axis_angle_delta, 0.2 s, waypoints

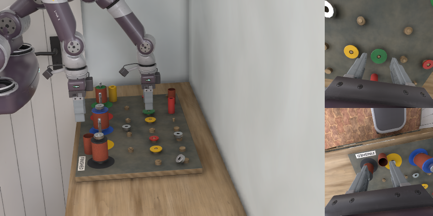R 300 -173 162, 0 0 -100, 0 100 0, 52. L 527 112 67, 0 1 -100, -1 100 1, 60. Base. Camera 428 -1650 798, 8 92 -39, 100 -10 -2

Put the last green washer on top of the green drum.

right position: 0.0 0.0 0.0; rotation: -0.99 0.17 0.00 0.1
left position: 0.0 0.0 -0.7; rotation: -0.38 -0.92 0.00 0.6
base: 0.0 0.0 0.0
